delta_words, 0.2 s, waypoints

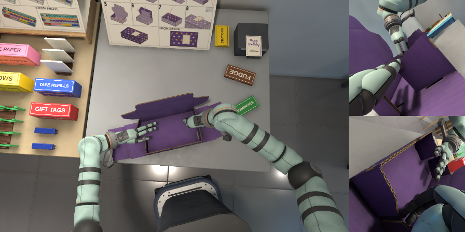R 79 932 162, 8 95 29, -98 13 -16, 26, tips 13 20 104, 18 58 105, 4 59 105. L -130 970 104, 46 88 9, -78 45 -44, 24, tips 45 -87 62, 23 -120 81, 4 -127 89. Base. Camera 1745, 0 98 19, 100 0 0

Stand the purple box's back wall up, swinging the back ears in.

R up 31 away 1 tipaway 0 open 1t500500500i500500500m500500500 L right 1 down 11 near 3 cw 1 tipleft 1 open 8t514508502i500500500m500498498 B500500500
